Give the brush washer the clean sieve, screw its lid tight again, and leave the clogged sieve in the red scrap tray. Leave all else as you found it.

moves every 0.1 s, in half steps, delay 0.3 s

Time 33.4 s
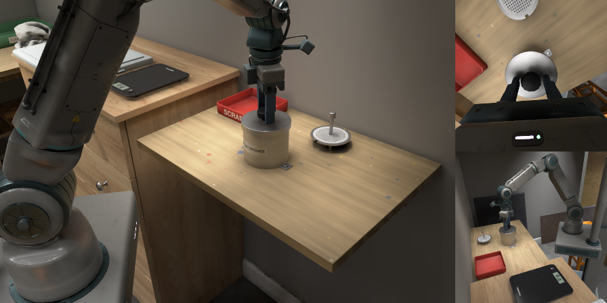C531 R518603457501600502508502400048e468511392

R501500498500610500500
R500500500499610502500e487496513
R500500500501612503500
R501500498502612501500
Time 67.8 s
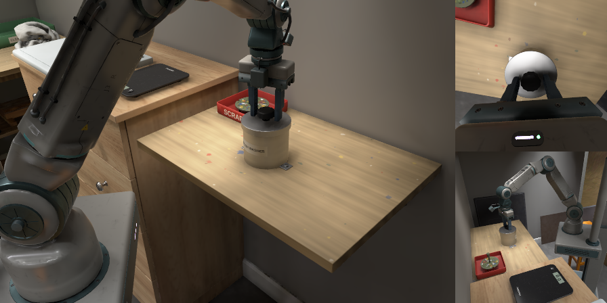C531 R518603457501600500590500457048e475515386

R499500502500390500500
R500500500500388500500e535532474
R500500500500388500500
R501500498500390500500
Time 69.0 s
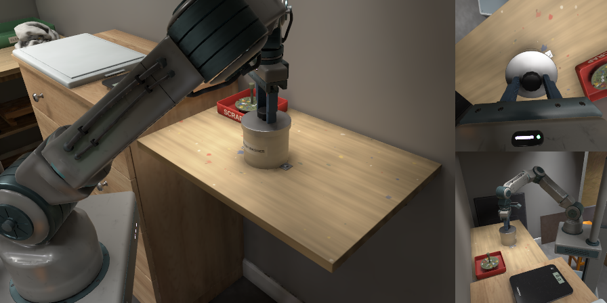C531 R518603457501600500454501589048e496536372

R498500499500474500500
hold
R500500500500500500460
R499500502500502500460
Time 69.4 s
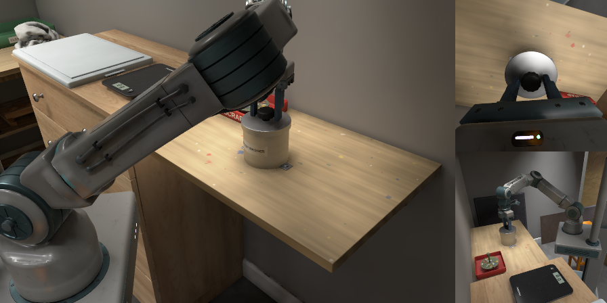C531 R518603457501600500413501549048e499541371

R500500500500502500460
hold
hold
hold
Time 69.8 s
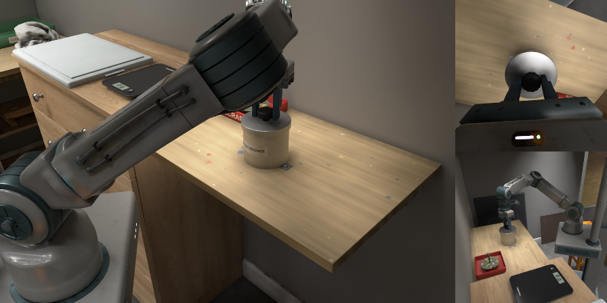C531 R518603457501600500412501547038e499541371

R500500500500546500500
R500500500500592500500e480470506
R500500500500614500500
R500500500500614500500
R500500500500616500500e470460514
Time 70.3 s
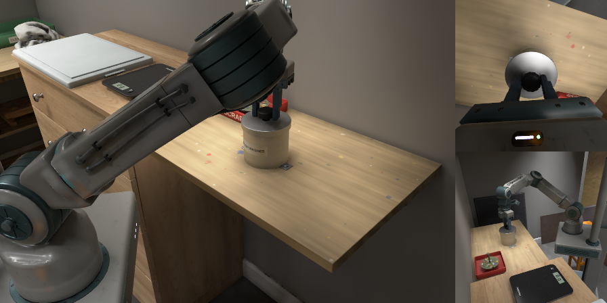C531 R518603457501600500418501557038e498540372

R500500500500616500500
R500500500500614500500
R501500498500614500500
R501500498500616500500e469468521
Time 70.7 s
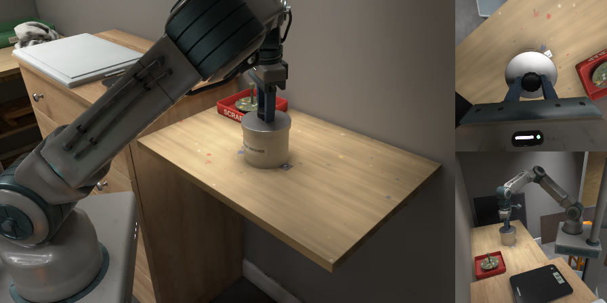C531 R517603457501600500497500600038e491529375

R501500498500616500500
R501500498500616500500
R501500498497616501500
R501500498497614501500
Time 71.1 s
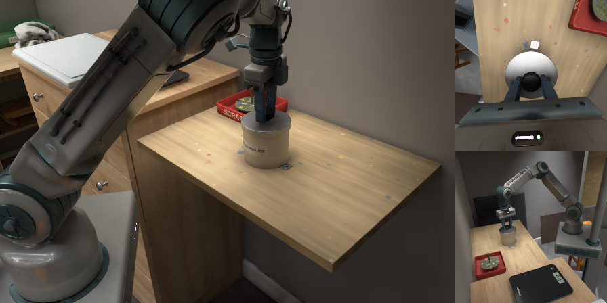C531 R517603457501600500564499577038e485524378

R499500497497614501500e472480523
R499500497499614502500
R499500497499616502500
R499500497499616502500
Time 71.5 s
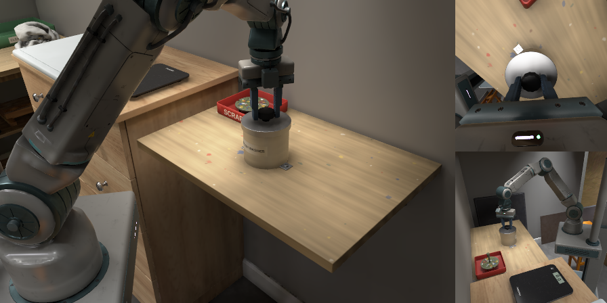C531 R518603457501600501600499504038e478517384

R499500497499616502500
R498500499499614502500e480492521
R498500499499614502500
R498500499499614502500
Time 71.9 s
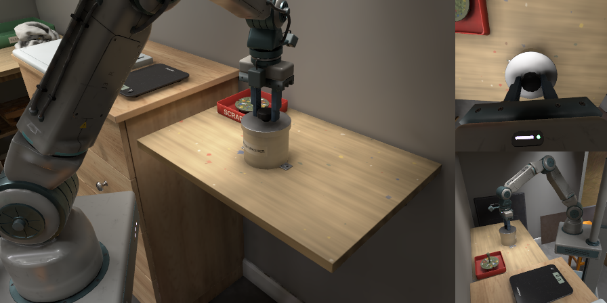C531 R518603457501600500570499429038e472514389

R498500499500616500500
R498500499500616500500
R498500499500614500500
R498500499500614500500e489496514
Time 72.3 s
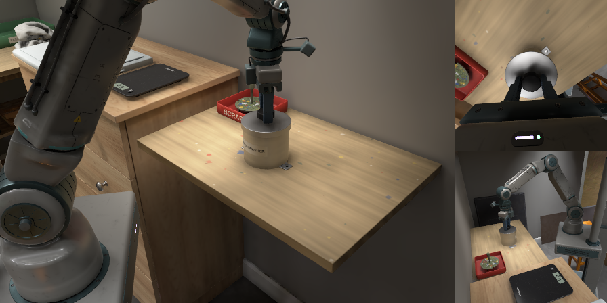C531 R518603457501600500495500400038e467512393

R498500499500616500500
R500500500500616500500
R500500500500614500500
R500500500498608499500
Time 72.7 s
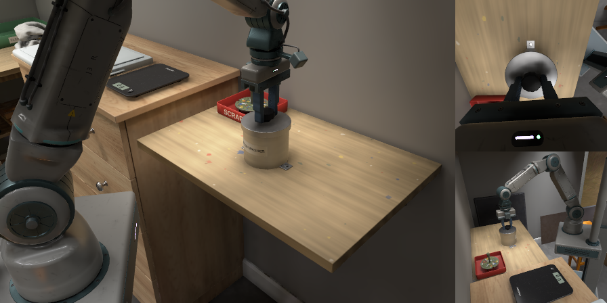C531 R518603457501600500422501437038e464510397

R500500500498598499500
R500500500500584500500
R500500500500570500500
R500500500500554500500
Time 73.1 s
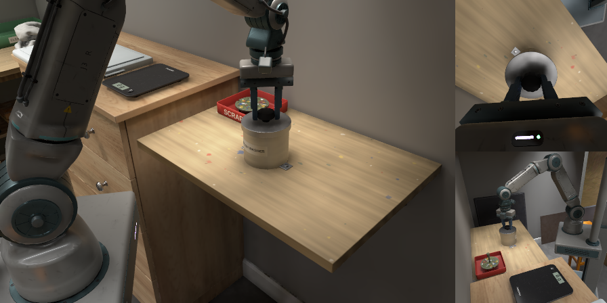C531 R518603457501600500401501513038e460510401

R500500500498540499500e479498527
R501500498498526499500
hold
hold
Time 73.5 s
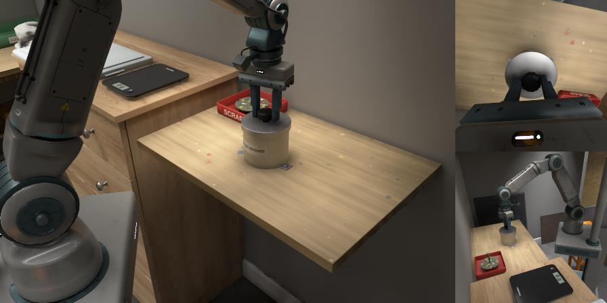C531 R517603457500600500420500560039e458509403

hold
hold
hold
hold
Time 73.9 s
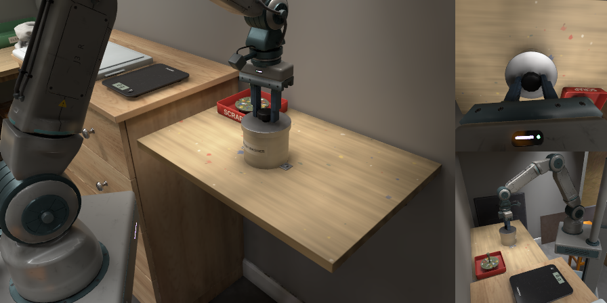C531 R517603457501600500425501567038e456509406

R501500498
hold
hold
R501500498500506500520
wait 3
R500484500
R500456500
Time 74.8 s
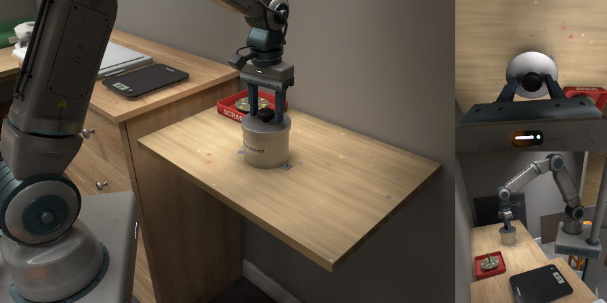C531 R518603457500600500427500568058e456509406

R493434496503492495500
R484426488508480486500
R474428477513468475500
R467430470518456464500
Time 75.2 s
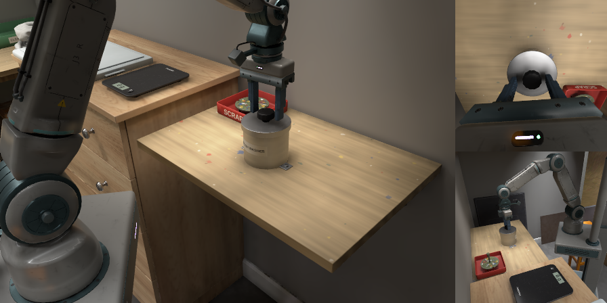C531 R518600457500600500427501569058e455508405

R462438467519452462500
R462444470518456464500
R475462480513470475500
R488482493507486488500
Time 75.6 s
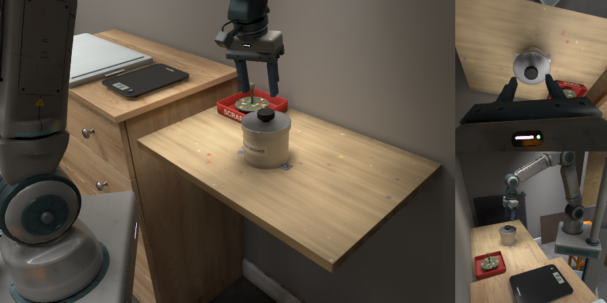C531 R513585453516598510415509552058e440501393

R501496498501496498500
R502500501
hold
hold
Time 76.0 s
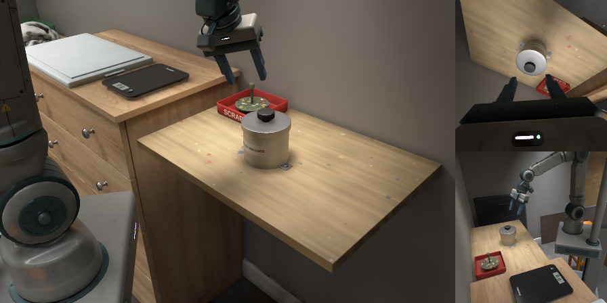C531 R507576448531592524408522533058e424497382

hold
hold
hold
hold
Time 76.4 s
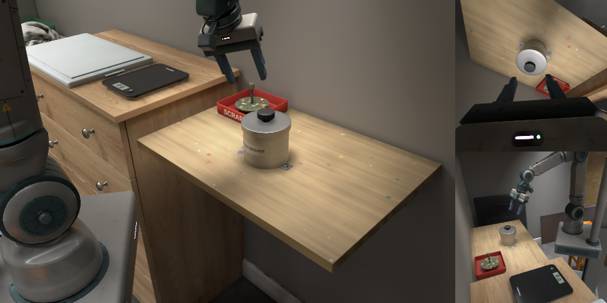C531 R507576448530592524408522532058e424497382

hold
hold
hold
hold
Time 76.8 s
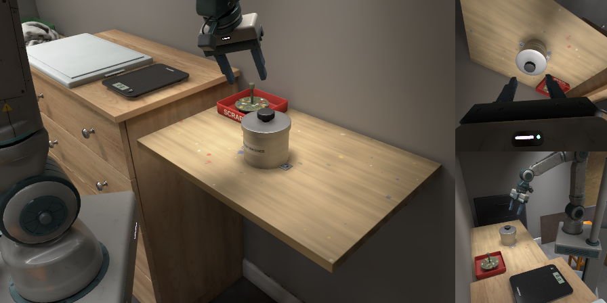C531 R507576449530592524408522532058e424497382

hold
hold
hold
hold
